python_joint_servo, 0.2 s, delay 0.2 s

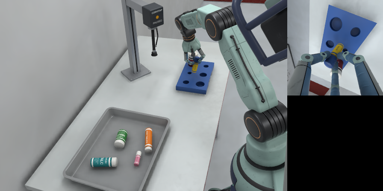R joints 57 33 79 -8 62 -35, 251 -521 129, -21 -16 -97, 94 -32 -15, 20, tips 0 -22 145, 12 7 144, -16 9 145. Torso joints 235. Camera 176 775 950, 22 -75 -63, -97 -21 -8
arm.servo_j([1.001, 0.583, 1.371, -0.136, 1.081, -0.615])
arm.gripper.move(0.020)
arm.move_thumb(0.000, -0.022, 0.145)
arm.move_index(0.012, 0.007, 0.144)
arm.move_middle(-0.016, 0.009, 0.145)
torso.move(0.235)

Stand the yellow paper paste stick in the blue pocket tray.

arm.servo_j([1.035, 0.756, 1.164, -0.383, 1.114, -0.455])
arm.gripper.move(0.006)
arm.move_thumb(-0.001, -0.009, 0.139)
arm.move_index(0.013, 0.006, 0.144)
arm.move_middle(-0.005, -0.007, 0.136)
